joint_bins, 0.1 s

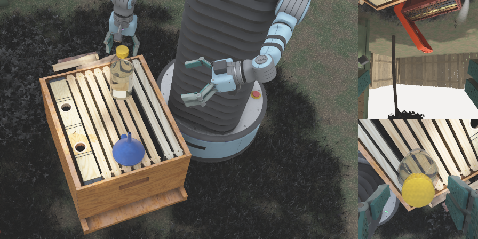R joints 1 15 83 15 -84 166, 306 -302 661, 0 0 -100, 21 -98 0, 78. L joints 22 -5 65 58 -70 -82, 481 -23 827, 29 -85 -44, 95 32 0, 120. Torso joints 357. Camera 1359 176 1909, -57 -12 -82, -37 92 12

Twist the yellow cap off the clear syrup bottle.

129 128 126 128 128 128 165 128 128 128 128 128 128 255 128
